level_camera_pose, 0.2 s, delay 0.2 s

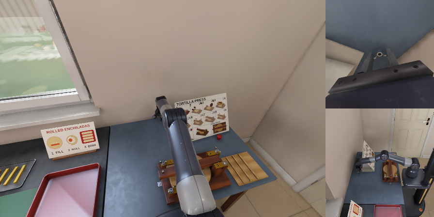R 9 720 761, 8 98 19, -91 0 42, 39. Base. Camera 1566, 0 61 79, 100 0 0
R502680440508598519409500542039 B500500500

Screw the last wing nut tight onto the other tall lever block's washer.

R502656440508598519409500543028
